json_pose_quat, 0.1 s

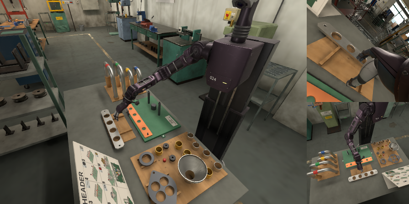R 466 -419 63, 0 1 -100, 98 -19 0, 69, tips 12 -2 104, 19 79 106, 5 80 105, -8 34 56, -18 33 50. Base. Camera 785 266 741, -53 -60 -60, -76 65 1
{"arm": {"position": [0.466, -0.419, 0.063], "rotation": [0.005, -0.772, -0.635, -0.003], "gripper": 0.069, "thumb": [0.012, -0.002, 0.104], "index": [0.019, 0.079, 0.106], "middle": [0.005, 0.080, 0.105], "ring": [-0.008, 0.034, 0.056], "little": [-0.018, 0.033, 0.050]}, "base": [0.000, 0.000, 0.000]}

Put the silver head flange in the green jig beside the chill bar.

{"arm": {"position": [0.520, -0.430, 0.056], "rotation": [0.002, -0.775, -0.632, -0.002], "thumb": [0.013, -0.002, 0.105], "index": [0.019, 0.080, 0.106], "middle": [0.006, 0.080, 0.105], "ring": [-0.008, 0.034, 0.055]}}
